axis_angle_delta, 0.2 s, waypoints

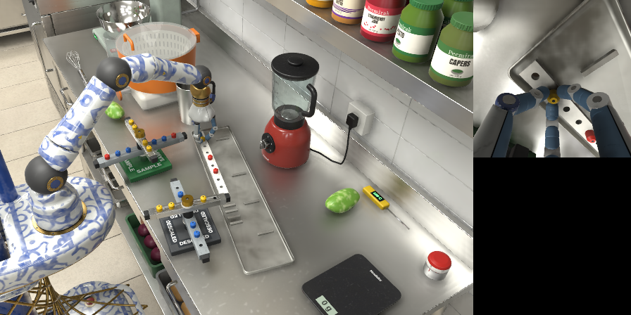R 602 123 30, 0 0 -100, 16 -99 0, 14, tips 0 -13 147, 14 8 147, -14 8 147. Base. Camera 26 -1113 1107, 38 65 -65, 87 -49 2

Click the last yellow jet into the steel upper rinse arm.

position: -0.1 -0.1 0.0; rotation: -0.89 0.45 -0.07 0.2; gripper: 0.0; thumb: 0.0 0.4 -0.2; index: -0.6 -0.3 -0.3; middle: 0.6 -0.4 -0.3
base: 0.0 0.0 0.0
